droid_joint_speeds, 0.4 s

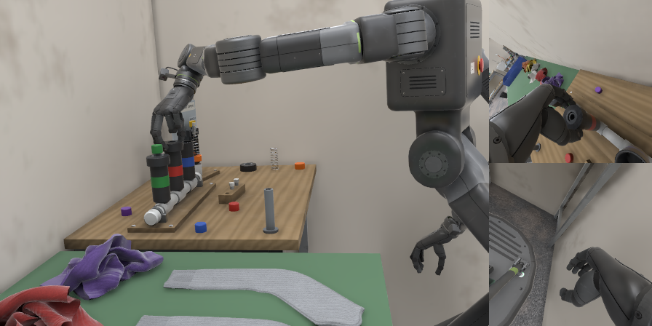R joints -41 14 -6 74 32 7 -17, 59 -280 477, 0 0 -100, 100 0 0, 40, tips 15 20 124, 21 74 126, 4 75 125, -12 75 122, -28 77 109. L joints 85 33 -85 73 53 -111 116, 563 306 969, -4 0 -100, -12 -99 0, 47, tips 15 -13 125, 24 -75 125, 6 -75 126, -10 -42 56, -22 -41 51. Torso joints 313. Base. Camera -281 1353 1180, 51 -84 -20, -86 -51 -6

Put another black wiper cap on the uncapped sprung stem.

[-0.02, -0.01, 0.02, 0.03, 0.00, -0.02, -0.01, 0.59, 0.000, 0.000, 0.000, 0.000, 0.000, 0.000, 0.000, 0.000, 0.000, 0.000, 0.000, 0.000, 0.000, 0.000, 0.000, 0.04, 0.01, -0.08, 0.01, 0.06, 0.04, 0.03, 0.67, 0.000, 0.000, 0.000, 0.000, 0.000, 0.000, 0.000, 0.000, 0.000, 0.000, 0.000, 0.000, 0.000, 0.000, 0.000, -0.005, 0.000, 0.000, 0.000]
